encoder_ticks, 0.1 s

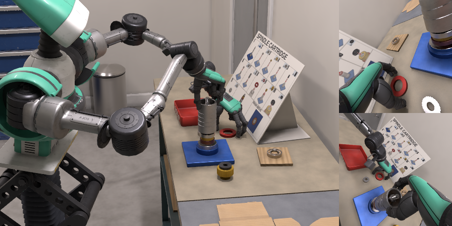R joints 90 18 -66 95 -114 79 -153, 511 86 184, 0 0 -100, 71 71 0, 51, tips 16 13 125, 24 79 126, 6 79 126, -10 40 59, -21 39 54. L joints 110 61 -118 98 84 -35 15, 575 242 15, 0 0 -100, -89 45 -1, 74, tips 15 -2 125, 24 -91 125, 6 -91 125, -10 -40 65, -21 -39 59. Torso joints 232. Camera 600 -1528 875, -12 91 -41, 99 12 -2
3068,2249,1299,3125,752,2948,310,51,16,13,125,24,79,126,6,79,126,-10,40,59,-21,39,54,3295,2737,711,3167,2998,1645,2223,74,15,-2,125,24,-91,125,6,-91,125,-10,-40,65,-21,-39,59,232

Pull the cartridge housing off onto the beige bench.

3130,2224,1330,3081,800,2994,296,36,17,34,122,23,68,124,6,68,123,-10,40,58,-21,40,53,3295,2737,711,3168,2998,1644,2224,75,15,-1,125,24,-91,125,6,-91,125,-10,-40,66,-21,-39,59,232
